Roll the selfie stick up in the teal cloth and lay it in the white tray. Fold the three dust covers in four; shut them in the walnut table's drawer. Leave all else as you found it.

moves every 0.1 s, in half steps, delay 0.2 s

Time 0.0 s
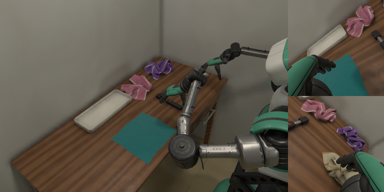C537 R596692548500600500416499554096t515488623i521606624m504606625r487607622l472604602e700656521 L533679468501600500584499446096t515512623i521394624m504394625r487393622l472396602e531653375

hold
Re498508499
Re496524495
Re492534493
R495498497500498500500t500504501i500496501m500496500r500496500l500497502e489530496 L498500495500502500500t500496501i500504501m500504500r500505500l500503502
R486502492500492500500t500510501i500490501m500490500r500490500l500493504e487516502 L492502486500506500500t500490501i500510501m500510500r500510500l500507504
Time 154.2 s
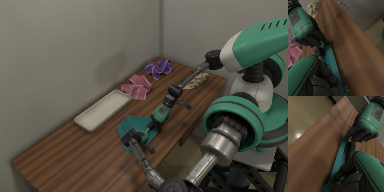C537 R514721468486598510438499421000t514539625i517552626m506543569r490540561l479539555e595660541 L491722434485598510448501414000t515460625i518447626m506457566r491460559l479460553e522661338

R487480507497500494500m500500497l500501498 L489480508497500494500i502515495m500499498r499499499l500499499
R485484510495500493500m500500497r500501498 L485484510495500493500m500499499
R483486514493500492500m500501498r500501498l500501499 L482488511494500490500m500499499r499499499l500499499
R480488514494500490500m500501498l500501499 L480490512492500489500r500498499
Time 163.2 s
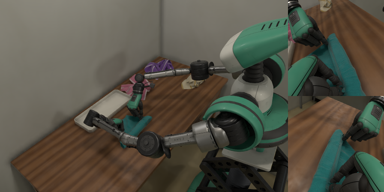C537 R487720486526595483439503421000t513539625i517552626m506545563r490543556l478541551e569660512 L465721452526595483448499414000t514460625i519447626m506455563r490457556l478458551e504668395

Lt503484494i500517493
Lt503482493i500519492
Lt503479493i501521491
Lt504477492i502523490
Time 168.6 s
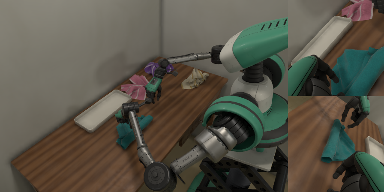C537 R511708511506600495431501428012t515528624i515565625m506544574r490540566l478539559e605655547 L476708461509600500557495418011t515472624i515435625m506456574r490459566l478461559e511671361

R523496520504502505500 L516494509499468506500e496506516
R519498515503502504500 L516494509499472506500
R514498512501502503500 L511494509499476506500
R508498507 L509498505498482503500
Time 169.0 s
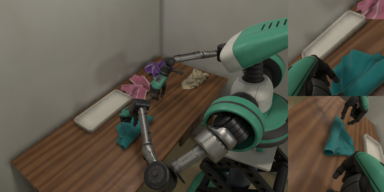C537 R517707517501600499430500429012t515528624i515565625m506544574r490540566l478539559e614654550 L479707463503600501577498436011t515472624i515435625m506456574r490459566l478461559e510673364

L505498503499490502500
R502500501
L500500500
R500500500502500501500
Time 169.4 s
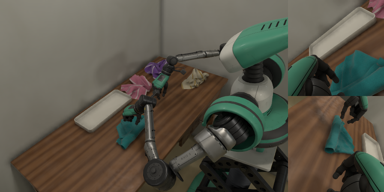C537 R519707518500600500429500430012t515528624i515565625m506544574r490540566l478539559e616654551 L481706464501600501583500445011t515472624i515435625m506456574r490459566l478461559e510674366

hold
hold
Lt500502501i500497501m500500501
Lt500511503i500490502m499500512r500501505l501501502
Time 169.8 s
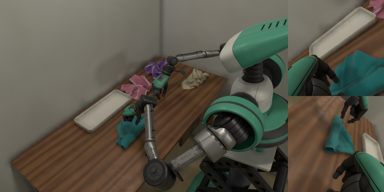C537 R519707518500600500429500430012t515528624i515565625m506544574r490540566l478539559e616654551 L481706464501600501584500445011t515472624i515435625m506456574r490459566l478461559e510674366

Lt500523502i502474502m498486534r499500526l502503516
Lt501529500i505466499m498455547r496471551l499489540
Lt501528497i504477498m499446536r496440549l493455545
Lt501520496i504486497m500457515r498442527l492438526
Li502493498m500479501r501465505l494451504
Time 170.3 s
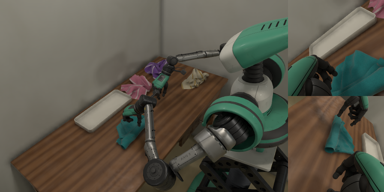C537 R519707518500600500429500430012t515528624i515565625m506544574r490540566l478539559e616654551 L481706464501600501583500445052t515493627i517410627m504443610r489458595l480463579e510674366

Lm500488500r501485498l499477495
Lr500491499l501492497
Lm500496500r500494499l501496498
Ll500496498
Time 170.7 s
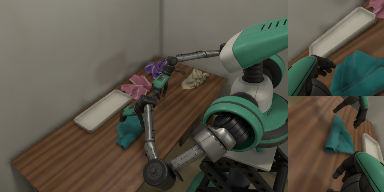C537 R519707518500600500429500430012t515528624i515565625m506544574r490540566l478539559e616654551 L481706464501600501583500445096t515512623i521395624m504398625r488399623l472401605e510674366

hold
hold
hold
hold
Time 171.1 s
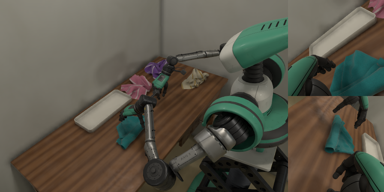C537 R519707518500600500429500430012t515528624i515565625m506544574r490540566l478539559e616654551 L481706464501600501583500445096t515512623i521394624m504394625r488393622l472396603e510674366

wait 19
Lt500498501i500501501m500501500r500501500
L501504498t500487502i500510501m500506500r500506500l500504502
L503508499498500499500t500482501i500516501m500512500r500512500l500509504
L503514499498502499500i500511500m500512500r500511500
L503516499498504499500t499491500i500509500m500512500r500511500l500504502
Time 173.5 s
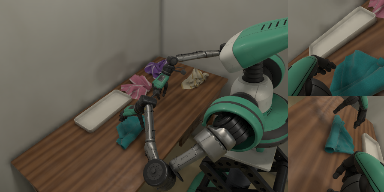C537 R519707518500600500429500430012t515528624i515565625m506544574r490540566l478539559e616654551 L481707464501600500583500445091t516505624i521401626m504398625r488397622l472398604e510674366

L503520499497504496500m500506500r500510500l500506503
L503520499497502496500i500505500m500505500r500504500l500508503
L503520499497502498500t500497500i500499500m499500500r500504500
L503520499497504498500t501490500i500502500m500501500
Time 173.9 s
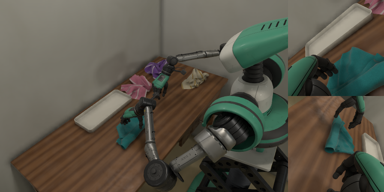C537 R519707518500600500429500430012t515528624i515565625m506544574r490540566l478539559e616654551 L481711464503600499582497443066t515493625i521413626m504411625r488412622l472407608e511675366

L503520499499504497500t501500500i500501500
L503520499499504497500t500494500i500506500m500504500
L503520499497502498500t500505500i501500500m500503500
L503520499497502498500i500499500
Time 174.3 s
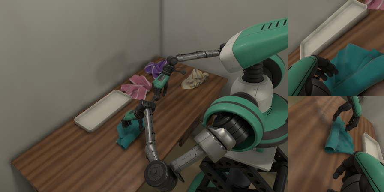C537 R519707518500600500429500430012t515528624i515565625m506544574r490540566l478539559e616654551 L482715464504600497581495441060t515488625i521415626m504412625r488414622l472412609e511676366

L502518501
L500516500
L500516500501500498500
L501516498499500497500
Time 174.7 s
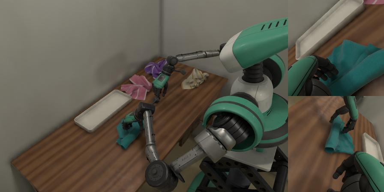C537 R519707518500600500429500430012t515528624i515565625m506544574r490540566l478539559e616654551 L482719464505600495580493440062t515491625i521415626m504414625r488414622l472412609e512677367

L500514500
L500510500
L500506500
hold
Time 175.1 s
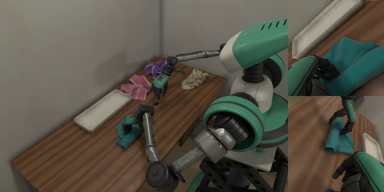C537 R519707518500600500429500430012t515528624i515565625m506544574r490540566l478539559e616654551 L482723463507600495580491440062t515492625i521415626m504414625r488414622l472412609e513678367

L500500500
L500500500
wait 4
L500498500
hold
hold
hold
Lt500496500i500504500m500505500r500505500l500505500
L500498500498500499500
Lt500496500i500504500m500505500r500505500l500505500
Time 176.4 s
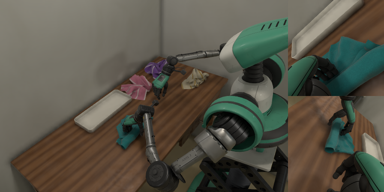C537 R519707518500600500429500430012t515528624i515565625m506544574r490540566l478539559e616654551 L482723463507600495580491440062t515492625i521415626m504414625r488414622l472412609e513678367

L500500500497500496500t500496500i500505500m500505500r500505500l500505500
L500502500497500496500t500496500i500505500m500505500r500505500l500505500
L500500500497500496500t500496500i500505500m500505500r500505500l500505500
L500500500497500496500t500496500i500505500m500505500r500505500l500505500
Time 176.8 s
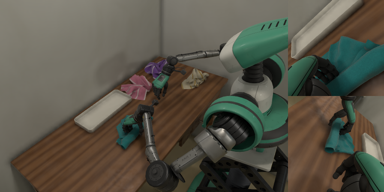C537 R519707518500600500429500430012t515528624i515565625m506544574r490540566l478539559e616654551 L482723463508599493579489440050t515486625i521421626m504421625r488421622l472420609e512678368

L500500500497500496500t500496500i500506500m500505500r500505500l501505500
L500500500496500495500t500495500i500506500m500505500r500506500l501505500
Lt500495500i500506500m500505500r500506500l500505500
L500500500499500497500t500495500i500506500m500505500r500506500l500505500
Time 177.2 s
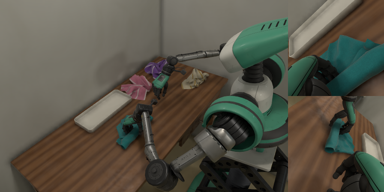C537 R519707518500600500429500430012t515528624i515565625m506544574r490540566l478539559e616654551 L482724463511599491579486440041t515482625i521427626m504427625r488427622l472426609e512678369

L500500500499500497500t499495500i500506500m500505500r500506500l500505500
Lt499495500i500507500m500505500r500506500l500505500
L500500500498500499500t500493500i500508500m500505500r500506500l500505500
Lt500497499i500509499m500506499r500506499l500505500
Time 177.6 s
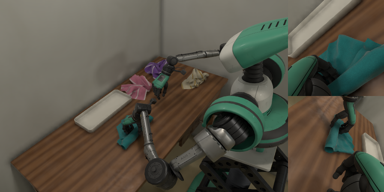C537 R519707518500600500429500430012t515528624i515565625m506544574r490540566l478539559e616654551 L482724463513599490579483441031t515478625i521432626m504433625r488434622l472432609e512678370

Li500505499m500506500r500507499l500505500
Lm500507499r500507499l500505500
Lm500506499r500506499l500505500
Lt499495499m500507499r500507499l500505500
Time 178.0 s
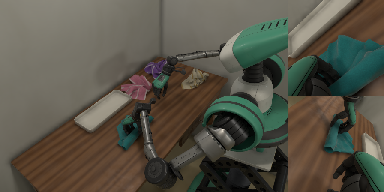C537 R519707518500600500429500430012t515528624i515565625m506544574r490540566l478539559e616654551 L482724464514598489579482441030t515481625i521436627m504437626r487439622l472438609e511678370

Lm500507499r500507499l500505500
Li500503499m500502499r500505499l500504500
Lt500484498i500508498m501504498r501503499l501500500
Lt501473494i500512496m501506496
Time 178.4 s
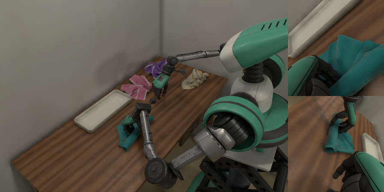C537 R519707518500600500429500430012t515528624i515565625m506544574r490540566l478539559e616654551 L482724464514598489579483441030t516484625i521438626m503441627r487444623l472445609e511678370

Lt502466491i499516494m501508496r501506498
Lm500509496
hold
Ll500501500
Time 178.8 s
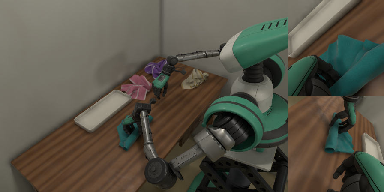C537 R519707518500600500429500430012t515528624i515565625m506544574r490540566l478539559e616654551 L482724463514598489579483441029t516483625i521438626m504440626r487443623l473445609e511678370

Lt501467491i500517494m501510496
hold
hold
L501496498502500501500l500501500
L501490498503500504500
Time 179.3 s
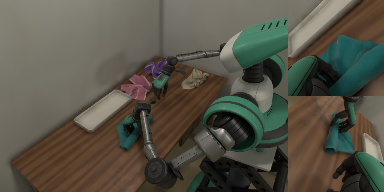C537 R519707518500600500429500430012t515528624i515565625m506544574r490540566l478539559e616654551 L482723463514598489579483441028t516482625i520438626m504441626r487444623l473445609e511678370

L501484498504500505500
L502476501504500505500t501467491i500518494
L502472501506500506500r501507497
L500466500505500507500
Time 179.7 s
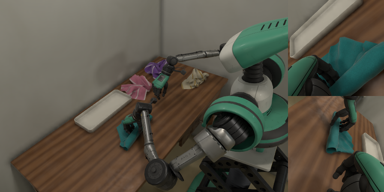C537 R519707518500600500429500430012t515528624i515565625m506544574r490540566l478539559e616654551 L482721463511599492579487440028t517482625i521438626m504440626r487444623l473446609e511678369

L496462503505500507500t501466491m500511496e495484493
L493458505507500508500
L487454507508500509500i499519494m501511496l500501500
L486452508508500509500t500465490i499520493m501512495l500502500
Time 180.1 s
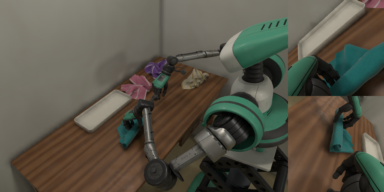C537 R519707518500600500429500430012t515528624i515565625m506544574r490540566l478539559e616654551 L481714464506600496580493440028t518482625i521438626m504441626r486445623l473446609e511676368

L485448510506500510500
L485450510506500510500t500464490
L485448510508500509500i498520493l500501500
L485450510508500509500m501512495
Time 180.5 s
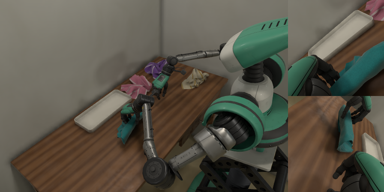C537 R519707518500600500429500430012t515528624i515565625m506544574r490540566l478539559e616654551 L478704466498600501580502440027t518482625i522438627m504441627r487445622l472448609e510673368

L485450510508500511500
L486450508508500511500
L487456507507500508500i500521493m501513495
L490464506506500506500
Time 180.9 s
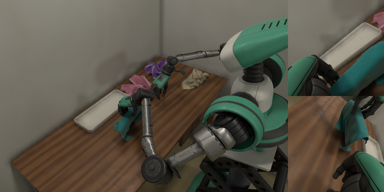C537 R519707518500600500429500430012t515528624i515565625m506544574r490540566l478539559e616654551 L474692469490599508579513440027t519481625i520438627m504441627r487446622l472449609e508671369

L493478505504500505500i499521492l500501500
L496488503t499463489i498521492
hold
hold
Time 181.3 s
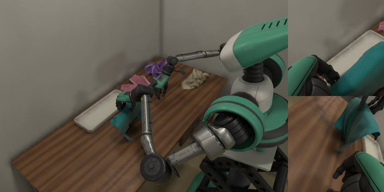C537 R519707518500600500429500430012t515528624i515565625m506544574r490540566l478539559e616654551 L472687470486598510579517441027t519482625i520439627m505442627r487446622l472449609e507670370

hold
hold
hold
hold
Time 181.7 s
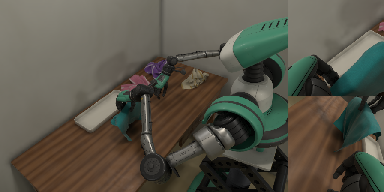C537 R519707518500600500429500430012t515528624i515565625m506544574r490540566l478539559e616654551 L472686470486598511579517441027t519482625i519439627m505442627r487446622l472450609e507670370

hold
L500498500
L496492503
L492486507502502501500
L484478512503502504500
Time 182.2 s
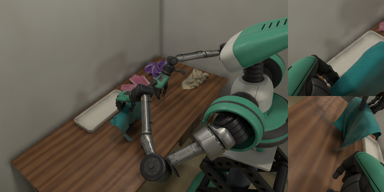C537 R519707518500600500429500430012t515528624i515565625m506544574r490540566l478539559e616654551 L472686470486598511579517441027t519482625i519439627m505442627r487446622l472450609e507670370

L479474513503502504500
L476470514503502504500
L475468516503502504500
L475470516503502504500e488486516
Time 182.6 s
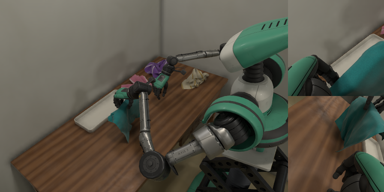C537 R519707518500600500429500430012t515528624i515565625m506544574r490540566l478539559e616654551 L469683472485598512578519440027t519482625i519439627m505442627r487446622l472450609e506669372

L477470517504502505500
L475470516504502505500
L476468514503502504500
L480472512503502504500
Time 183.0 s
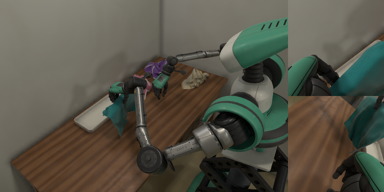C537 R519708518500600500429500430012t515528624i515565625m506544574r490540566l478539559e616654551 L463676476482597514576523439027t519482625i519439627m505442627r487446622l472450609e504666376

L485478510
L492486507
L495494504502500501500
hold
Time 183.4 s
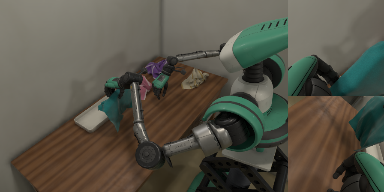C537 R519707518500600500429500430012t515528624i515565625m506544574r490540566l478539559e616654551 L458671479480597516575525439027t519482625i519439627m505442627r487446622l472450609e503665380

hold
hold
hold
hold
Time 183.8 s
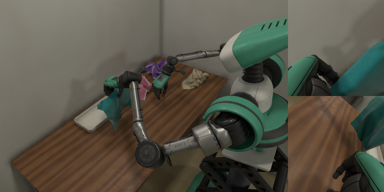C537 R519707518500600500429500430012t515528624i515565625m506544574r490540566l478539559e616654551 L457670480480597517575526439027t519482625i519439627m505442627r487446622l472450609e502664381

hold
hold
hold
hold
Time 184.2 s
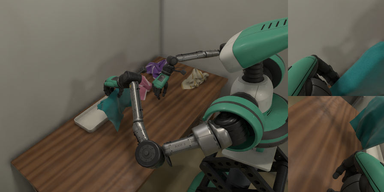C537 R519707518500600500429500430012t515528624i515565625m506544574r490540566l478539559e616654551 L457670480480597517575526439027t519482625i519439627m505442627r487446622l472450609e502664381

hold
hold
hold
hold
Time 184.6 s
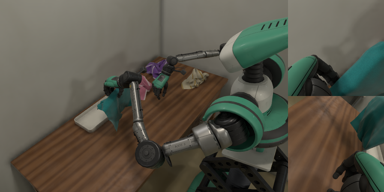C537 R519707518500600500429500430012t515528624i515565625m506544574r490540566l478539559e616654551 L457670480480597517575526439027t519482625i519439627m505442627r487446622l472450609e502664381

hold
hold
L500498500
L495504504
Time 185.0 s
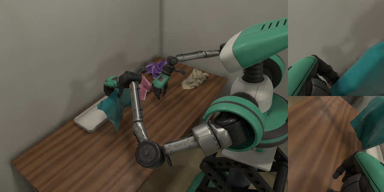C537 R519707518500600500429500430012t515528624i515565625m506544574r490540566l478539559e616654551 L457670480480597517575526439027t519482625i519439627m505442627r487446622l472450609e502664381

L490512510503502504500
L484522516503504506500
L479530520505504507500
L478534522506502506500
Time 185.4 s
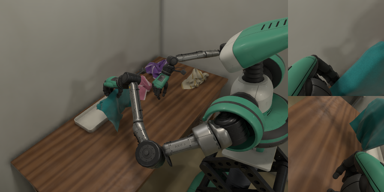C537 R519707518500600500429500430012t515528624i515565625m506544574r490540566l478539559e616654551 L455673482478596518573529438027t519482625i519439627m505442627r487446622l472450609e503666381

L482536520506502506500
L492538509
L503540499
L516534488
